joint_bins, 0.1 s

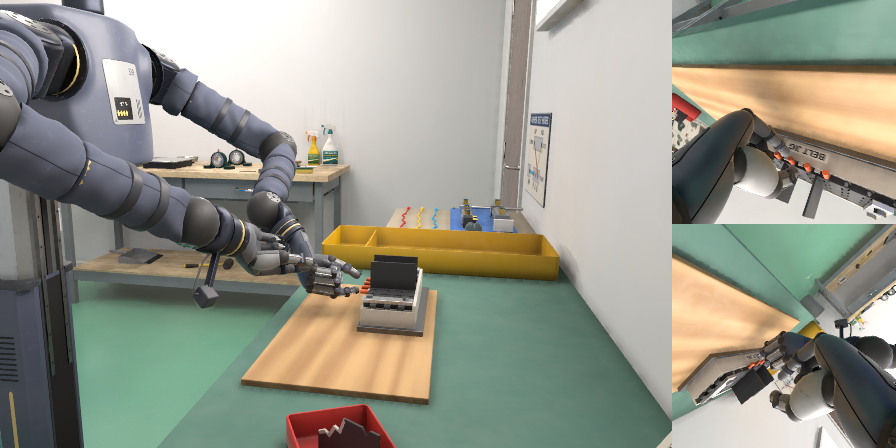R joints 61 63 -103 119 -38 -6 -12, 477 -118 127, 90 40 -16, -42 76 -50, 6, tips 15 32 124, 15 62 126, 6 43 74, -10 41 66, -21 39 60. L joints 58 23 -102 101 -1 -58 -36, 547 4 63, 97 12 -21, 7 70 71, 6, tips 15 -31 124, 15 -63 126, 6 -43 74, -9 -40 66, -21 -39 59. Torso joints 814. Base. Camera 630 -1007 373, -11 97 -19, 99 12 1

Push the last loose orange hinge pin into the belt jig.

128 128 128 128 128 128 128 15 128 128 128 128 128 128 128 128 128 128 128 128 128 128 128 129 128 128 128 130 129 127 18 128 128 128 128 128 128 128 128 128 128 128 128 128 128 128 128 128 128 128
